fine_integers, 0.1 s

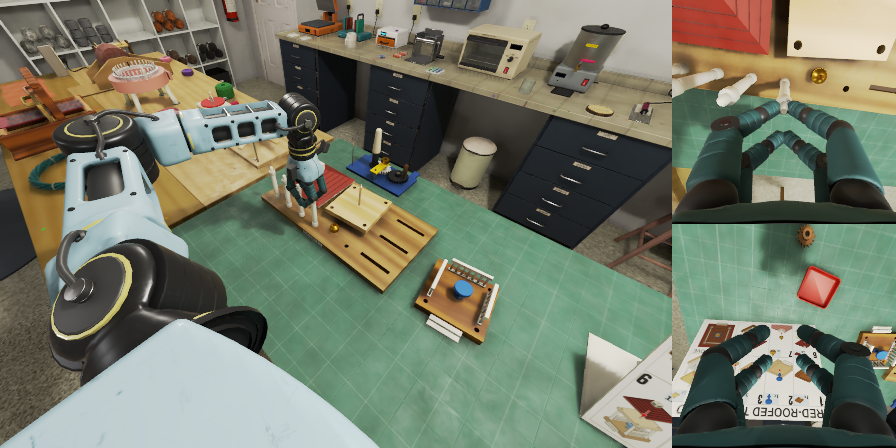R 379 -368 320, 0 0 -100, -17 99 0, 26, tips 19 -22 131, 19 21 131, -19 22 131, -19 -21 131. L 425 451 140, 0 0 -100, 13 -99 0, 4, tips 19 10 131, 19 -11 131, -19 -6 130, -19 5 130. Base. Camera 110 55 591, 49 46 -74, 68 -73 0
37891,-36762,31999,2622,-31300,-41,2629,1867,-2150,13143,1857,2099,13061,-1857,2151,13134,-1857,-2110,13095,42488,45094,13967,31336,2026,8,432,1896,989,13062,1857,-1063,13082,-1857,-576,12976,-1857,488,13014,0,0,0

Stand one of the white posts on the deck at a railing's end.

37877,-36752,32005,2622,-31299,-50,2604,1867,-2146,13146,1857,2069,13053,-1857,2143,13139,-1857,-2141,13087,42458,44994,16486,31330,2026,14,0,1894,-230,12541,1857,949,12105,-1857,1029,12045,-1857,-1148,12077,7,1,1
